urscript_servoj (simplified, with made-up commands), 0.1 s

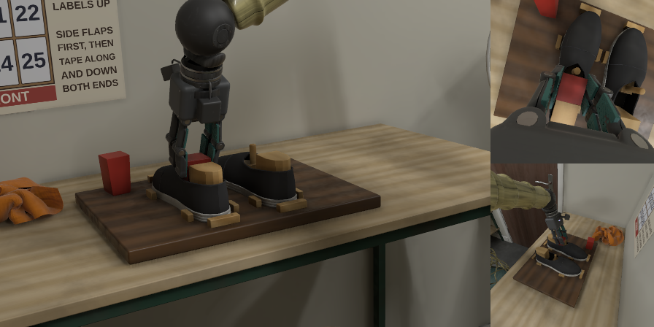R joints 115 11 64 105 -92 -69 -75, 706 132 105, 34 -7 -94, -21 -98 -1, 40. Torso joints 561. Camera -215 736 392, 76 -59 -26, -62 -78 -5
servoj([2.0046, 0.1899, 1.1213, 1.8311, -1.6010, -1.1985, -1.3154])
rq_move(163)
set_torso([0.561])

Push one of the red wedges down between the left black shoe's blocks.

rq_move(112)
